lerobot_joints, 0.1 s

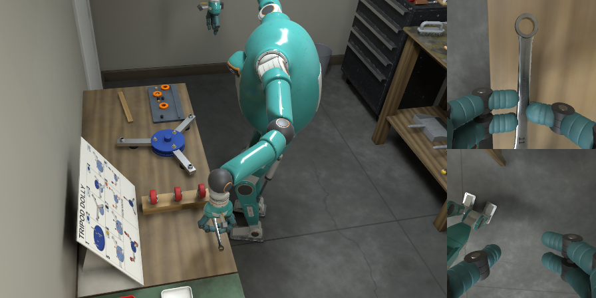R joints 70 96 -41 131 -69 96 -62, 307 -310 210, 0 0 -100, 47 -88 0, 40, tips 0 -29 145, 12 28 146, -12 28 146. L joints -26 81 35 51 -95 90 -32, 125 808 55, 0 -2 -100, 95 33 0, 6, tips 0 13 130, 12 -10 131, -12 -10 130. Torso joints 483. Base. Camera 47 1694 1187, 6 -75 -66, -99 -13 5
{"right_j1.pos": 70.2, "right_j2.pos": 96.4, "right_j3.pos": -41.1, "right_j4.pos": 130.8, "right_j5.pos": -68.9, "right_j6.pos": 95.6, "right_j7.pos": -62.1, "right_grip.pos": 31, "right_thumb_x.pos": 0.0, "right_thumb_y.pos": -29.0, "right_thumb_z.pos": 145.3, "right_index_x.pos": 11.5, "right_index_y.pos": 27.7, "right_index_z.pos": 146.5, "right_middle_x.pos": -11.5, "right_middle_y.pos": 27.7, "right_middle_z.pos": 146.3, "left_j1.pos": -25.9, "left_j2.pos": 81.2, "left_j3.pos": 35.4, "left_j4.pos": 51.3, "left_j5.pos": -94.8, "left_j6.pos": 89.9, "left_j7.pos": -31.6, "left_grip.pos": 5, "left_thumb_x.pos": 0.0, "left_thumb_y.pos": 12.7, "left_thumb_z.pos": 130.0, "left_index_x.pos": 11.5, "left_index_y.pos": -10.3, "left_index_z.pos": 131.1, "left_middle_x.pos": -11.5, "left_middle_y.pos": -10.2, "left_middle_z.pos": 130.4, "t1.pos": 483.5, "forward.pos": 0.0, "left.pos": 0.0, "turn_left.pos": 0.0}

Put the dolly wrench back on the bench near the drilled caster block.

{"right_j1.pos": 70.2, "right_j2.pos": 96.4, "right_j3.pos": -41.1, "right_j4.pos": 130.8, "right_j5.pos": -68.9, "right_j6.pos": 95.6, "right_j7.pos": -62.1, "right_grip.pos": 31, "right_thumb_x.pos": 0.0, "right_thumb_y.pos": -29.1, "right_thumb_z.pos": 145.2, "right_index_x.pos": 11.5, "right_index_y.pos": 27.5, "right_index_z.pos": 146.4, "right_middle_x.pos": -11.5, "right_middle_y.pos": 28.3, "right_middle_z.pos": 146.3, "left_j1.pos": -23.5, "left_j2.pos": 79.3, "left_j3.pos": 31.7, "left_j4.pos": 51.2, "left_j5.pos": -95.7, "left_j6.pos": 87.0, "left_j7.pos": -31.6, "left_grip.pos": 0, "left_thumb_x.pos": 0.0, "left_thumb_y.pos": 6.3, "left_thumb_z.pos": 126.0, "left_index_x.pos": 11.5, "left_index_y.pos": -4.6, "left_index_z.pos": 127.6, "left_middle_x.pos": -11.5, "left_middle_y.pos": -4.5, "left_middle_z.pos": 126.8, "t1.pos": 483.5, "forward.pos": 0.0, "left.pos": 0.0, "turn_left.pos": 0.0}
